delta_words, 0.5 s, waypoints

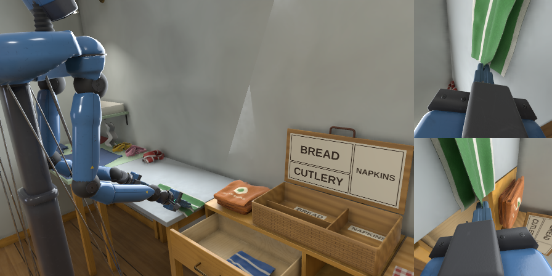R -148 705 1323, 62 59 52, 42 -81 41, 2. L -406 707 1589, 58 59 57, -42 81 -41, 2. Base. Camera 1547, -2 27 96, 100 7 0

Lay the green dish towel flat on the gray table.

R left 6 down 10 near 5 tipaway 1 tipright 1 close 1 L left 6 down 10 near 5 tipaway 1 close 2 B500500500
